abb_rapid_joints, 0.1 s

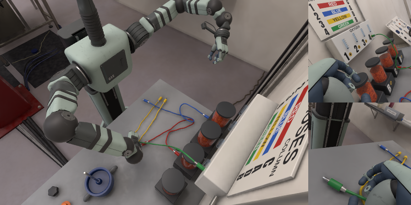R joints 119 27 28 102 25 -59 -122, 347 -179 33, -38 -20 -91, -47 88 0, 13, tips 14 21 90, 14 58 92, 5 36 62, -8 34 56. L joints 151 78 46 97 44 -47 -75, 468 303 283, -2 -53 -85, -76 56 -33, 14, tips 14 -21 90, 14 -58 92, 6 -36 63, -8 -34 55. Torso joints 730. Base. Camera 675 -316 861, -38 40 -83, 75 66 -3
T_ROB_R: MoveAbsJ [119.3,27.4,27.8,102.3,24.5,-58.7,-121.9], vmax, fine, tool0;
T_ROB_R: g_MoveTo 12.9;
T_ROB_R: Set_thumb [13.8,21.5,90.5];
T_ROB_R: Set_index [14.1,57.7,91.7];
T_ROB_R: Set_middle [5.1,36.2,62.1];
T_ROB_R: Set_ring [-8.3,34.1,55.5];
T_ROB_L: MoveAbsJ [151.3,77.6,46.3,97.0,44.1,-47.3,-74.7], vmax, fine, tool0;
T_ROB_L: g_MoveTo 13.9;
T_ROB_L: Set_thumb [13.9,-20.9,90.3];
T_ROB_L: Set_index [14.4,-58.3,91.7];
T_ROB_L: Set_middle [5.6,-36.4,62.5];
T_ROB_L: Set_ring [-8.4,-33.7,55.1];
Set_torso [730.4];
Set_base [0.0,0.0,0.0];

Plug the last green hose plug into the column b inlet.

T_ROB_R: MoveAbsJ [118.9,26.7,27.4,102.4,24.3,-58.3,-122.9], vmax, fine, tool0;
T_ROB_R: g_MoveTo 13.5;
T_ROB_R: Set_thumb [13.7,20.9,90.6];
T_ROB_R: Set_index [14.0,57.6,91.8];
T_ROB_R: Set_middle [5.3,36.3,62.0];
T_ROB_R: Set_ring [-8.3,34.3,55.1];
T_ROB_L: Set_thumb [14.2,-20.5,90.3];
T_ROB_L: Set_index [14.1,-58.6,90.9];
T_ROB_L: Set_middle [5.6,-36.5,61.9];
T_ROB_L: Set_ring [-8.3,-33.7,55.2];
Set_base [0.3,0.0,0.0];
